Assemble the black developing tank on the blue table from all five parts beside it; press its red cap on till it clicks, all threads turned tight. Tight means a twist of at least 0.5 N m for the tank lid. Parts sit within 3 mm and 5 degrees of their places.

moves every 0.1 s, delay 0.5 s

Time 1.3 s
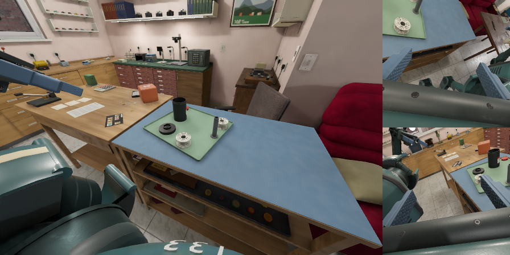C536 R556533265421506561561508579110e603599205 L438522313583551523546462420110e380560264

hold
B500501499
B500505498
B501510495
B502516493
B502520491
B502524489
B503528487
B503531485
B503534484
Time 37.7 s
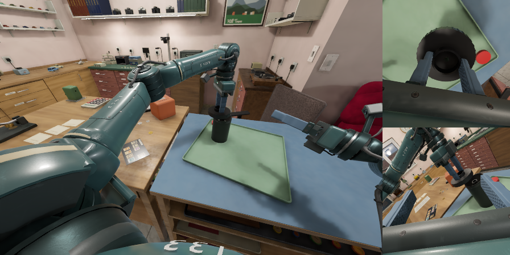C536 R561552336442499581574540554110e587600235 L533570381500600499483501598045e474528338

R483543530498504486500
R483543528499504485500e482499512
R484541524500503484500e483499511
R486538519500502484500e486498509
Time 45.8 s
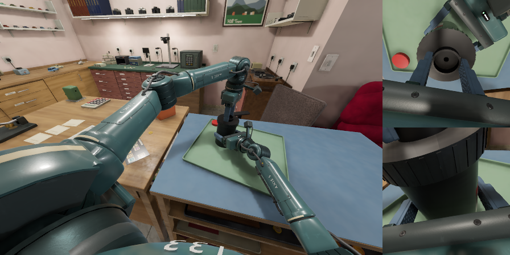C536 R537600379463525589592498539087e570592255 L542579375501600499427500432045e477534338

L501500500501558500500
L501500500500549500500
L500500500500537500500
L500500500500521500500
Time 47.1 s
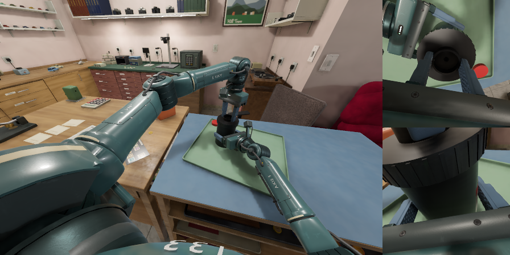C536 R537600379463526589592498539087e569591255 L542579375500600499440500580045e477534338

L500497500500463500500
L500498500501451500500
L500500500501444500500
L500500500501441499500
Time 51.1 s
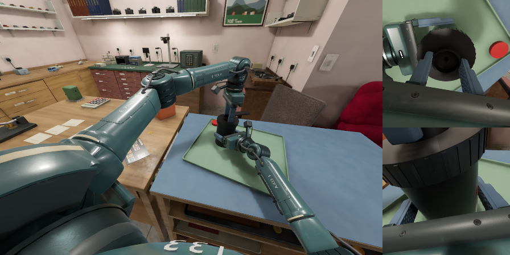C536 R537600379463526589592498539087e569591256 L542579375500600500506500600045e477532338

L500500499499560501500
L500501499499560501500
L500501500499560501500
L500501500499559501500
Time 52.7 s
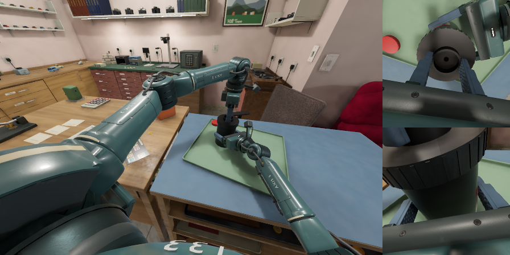C536 R537600379463525589592499539087e570591256 L542580375500600499464499407045e477534338

L501501500500560501500
L500501500500560500500
L500501500500554500500
L500500500500544500500
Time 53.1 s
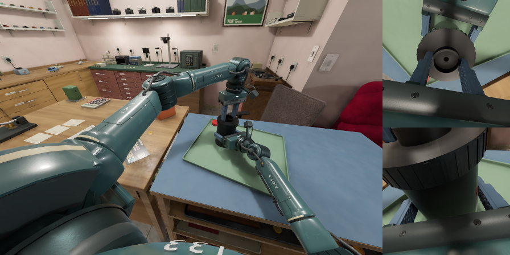C536 R537600379463525589592498539087e570591255 L542580375500600500405500470045e477534338

L501500500500530500500
L500500500500514500500
hold
hold
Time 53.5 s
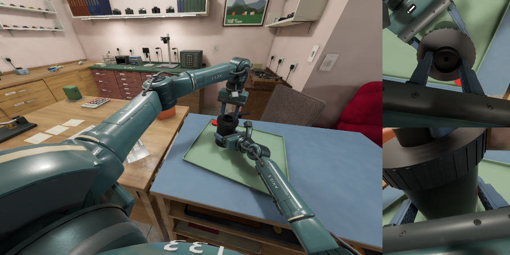C536 R537600379463525589592498539087e570591256 L542580375500600500422500562045e477534338

L500500500500500500511
hold
hold
L500500500
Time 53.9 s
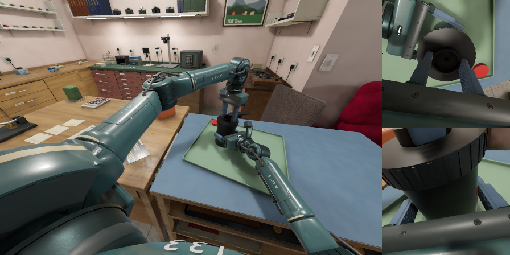C536 R537600379463526589592498539087e569591256 L542580375500600500441500581045e477534338

L500500500500497500500
L500498500500485500500
L500497500500471500500
L500497500500457499500
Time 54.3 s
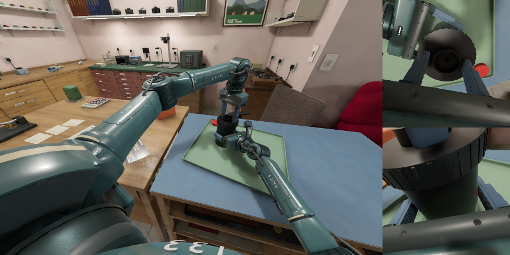C536 R537600379463526589592498539087e569591256 L542580375500600500441500581056e477534338

L500499500500446499500
L500500500501442500500
L500500500501442500500
L500500500500441500500
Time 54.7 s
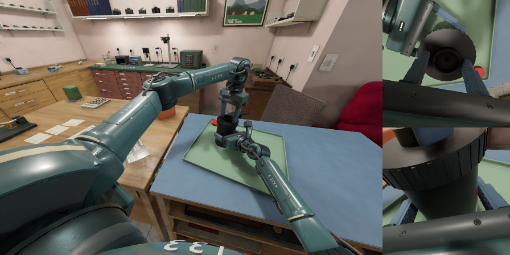C536 R537600379463526589592498539087e569591256 L542579375500600500425500566056e477534338

L500500500500443499500
L500502499500452499500
L499503500500462500480
L500502500500479500500
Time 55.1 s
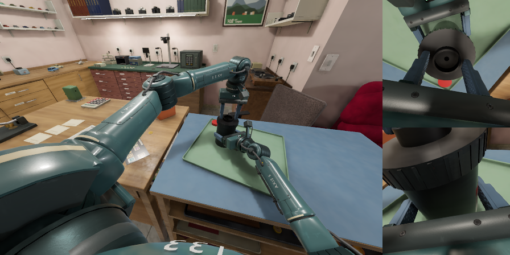C536 R537600379463526589592498539087e569591256 L542579375500600500400500499056e477534338

hold
L500500500500499500500
L500500500500502500500
L500500500500516500500
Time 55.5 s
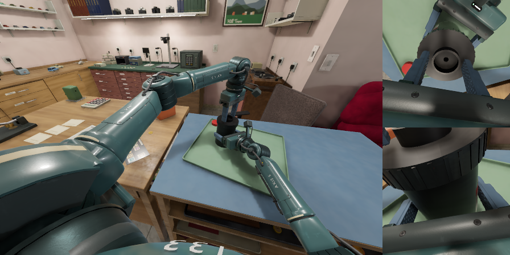C536 R537600379463526589592498539087e569591256 L542579375500600500429500429056e477534338

L500501500500530500500
L500501500500536500500
L500500500500536500500
L500500500500531500500
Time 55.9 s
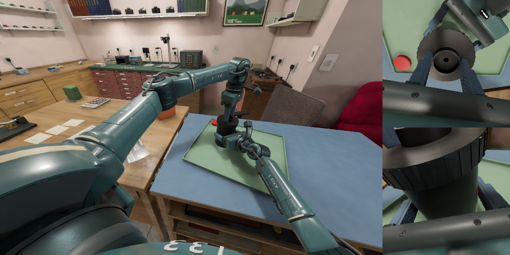C536 R537600379463526589592499539087e570591256 L542580375500600500438500421045e477534338

L500500500500526500500
L500500500500521500500
L500500500500517501500
L500500499500515501500
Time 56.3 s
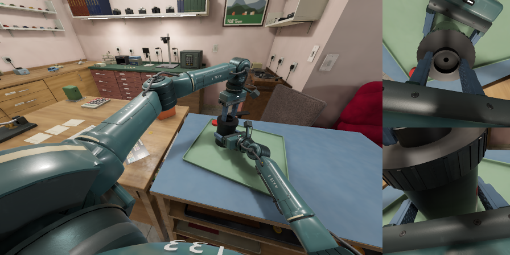C536 R537600379463526589592498539087e569591256 L542580375500600500411500454045e477534338

L500500499500514500500
L499500499500512500500
L499501499499512501500
hold
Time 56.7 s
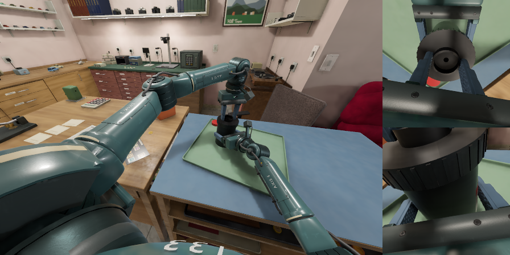C536 R537600379465526590593499537087e569592256 L542580375501600500401501488045e477535338

hold
hold
L499501499500506501511
hold
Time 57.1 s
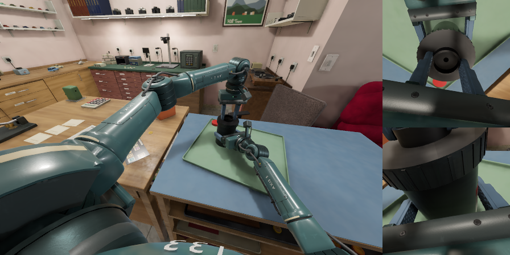C536 R538600379467525591594498535087e568592256 L542580375501600500400501498045e476535338

hold
hold
L500498499500502500507
L500490499500501500500
L499483502500497499500
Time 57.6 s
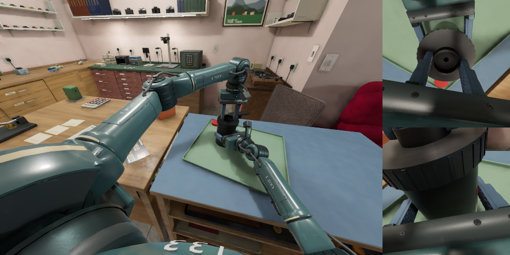C536 R538600379467525591594498535087e568592255 L542580375501600500400501502047e477535338

L496483511502487494500
L493488521503475489500e478494504
L488495531502465484500
L485499536501458480500
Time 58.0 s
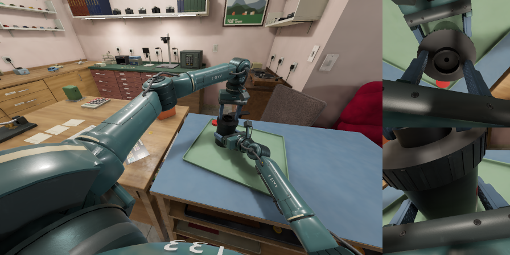C536 R537600379463526589592499539087e570591256 L542580375500600500400500507063e477534338

L484505538498456477500
L487510538495456476500
L491516536492458475500
L494522534489459473500
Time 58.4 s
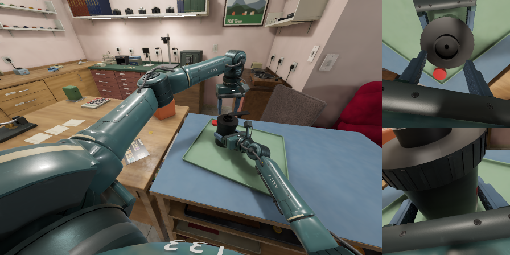C536 R537600379463526589592498539087e570591256 L540573381511599504403512481063e469532339

L498529531486461472500
L503535528484463471500
L508540523483467472500
L511540517483473475500
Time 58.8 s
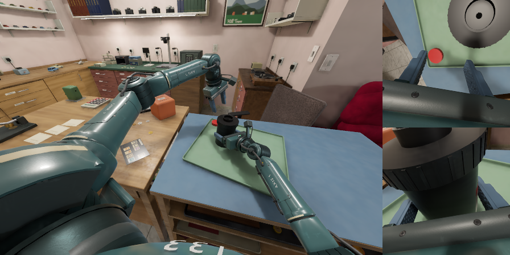C536 R537600379463526589592498539087e570591256 L533576398537591516444536425063e455539341

L511533511487482482500
L508524506492489488500
L504512502497494494500
L501504500
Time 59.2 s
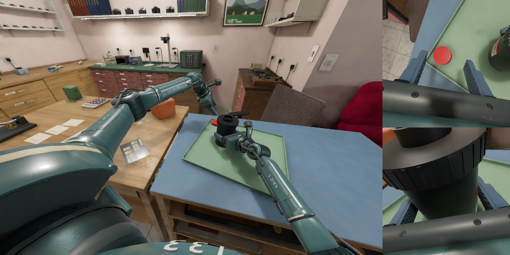C536 R537600379463526589592498539087e570591256 L533590411561575527510526404063e449552340

hold
hold
L500506503
L501512506500501500500
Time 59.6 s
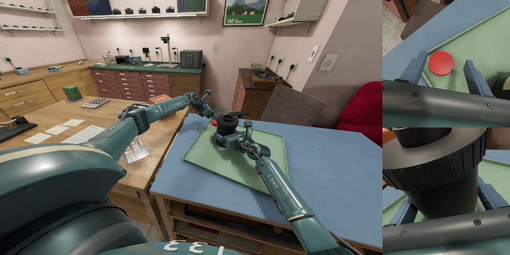C536 R537600379463526589592499539087e570591256 L536602415570564531537505407063e451560339

L503517506
L505519504
L505517502
L504512502
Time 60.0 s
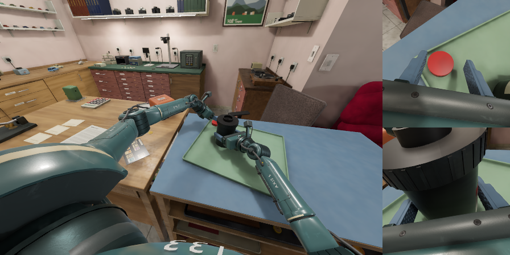C536 R537600379463526589592498539087e570591256 L536603415570563532539504408063e451561339

hold
L500502500
L499500500
L500500500500500500480
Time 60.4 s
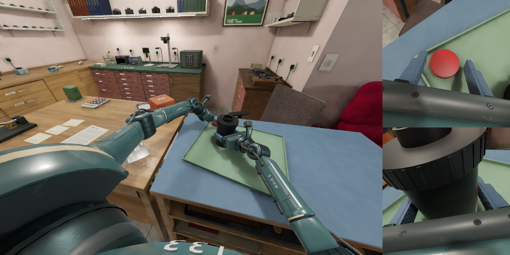C536 R537600379463526589592498539087e569591256 L537610417571564532538504408063e457564338

L500500500
hold
hold
hold
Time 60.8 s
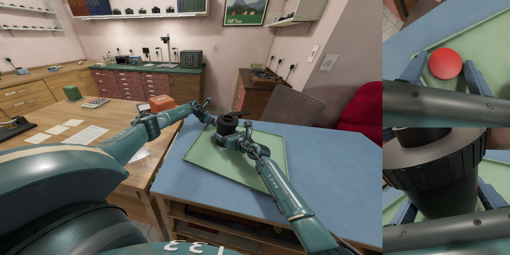C536 R537600379463526589592498539087e569591256 L538613418570563532538504408063e460565338

hold
L500490500
L500479499500500501500
L499468497499500503500
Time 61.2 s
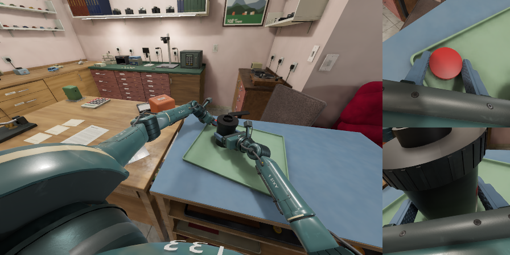C536 R537600379463526589592498539087e570591256 L538613418570563532538504408053e460565338

L499460495499500504500
L500455491499500504500
L501454487499500504500
L501456480499500504500
L502460474499500504500
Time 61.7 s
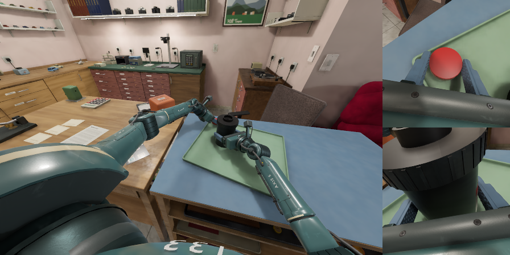C536 R537600379463526589592498539087e569591256 L538609418570564532538504408053e458563338

L504465467499501505500
L505471461498501505500
L506479456498500504500
L506486453499500504500
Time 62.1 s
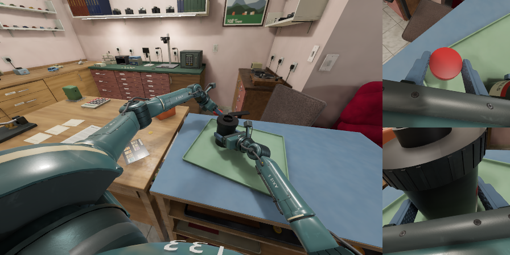C536 R537600379463526589592498539087e569591256 L539590414566568531538505408053e453553341

L507494454499500504500
L506501458499500504500e495493499
L505506468499501503500e496495499
L503508480499501502500
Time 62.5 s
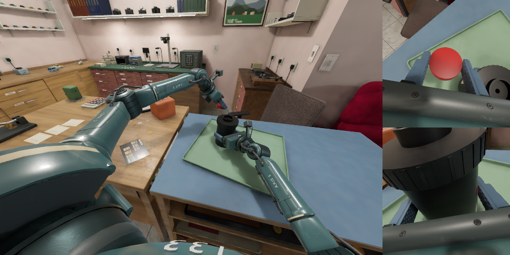C536 R537600379463526589592498539087e569591256 L540574400562573529537506407053e446544341

L501506491
hold
hold
L500500500
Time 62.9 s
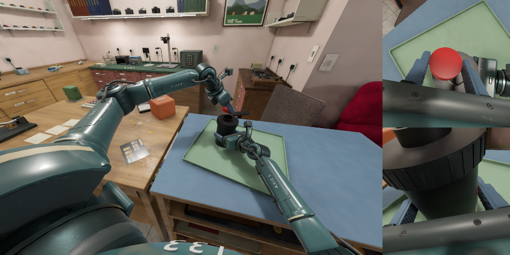C536 R537600379463526589592498539087e569591256 L543571381557577529537507407053e442540340

L500501500
L500503500500502500500
L499505501500504500500
L499505501500504500500
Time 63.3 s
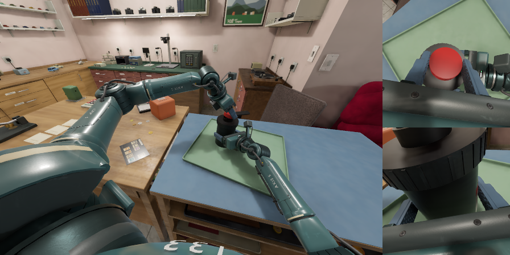C536 R537600379463526589592498539087e569591256 L544573375556578527536507407053e441540340

L499504501
L498503499
L496502498
hold
L498503499
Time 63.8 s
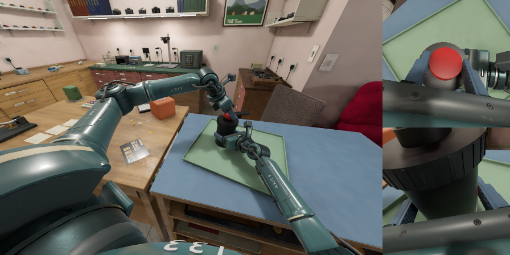C536 R537600379463526589592498539087e569591256 L544574376557578525532507406053e441541340

L498503499501500495500
L498503499503500490500
L498502499504500488500
L499502499504500489500
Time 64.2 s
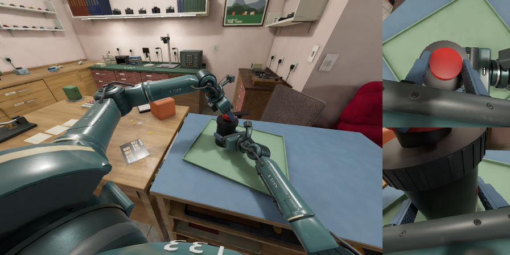C536 R537600379463526589592498539087e569591256 L543575375558578525531507405053e440542340

L501502499502500493500
L502502500
hold
hold
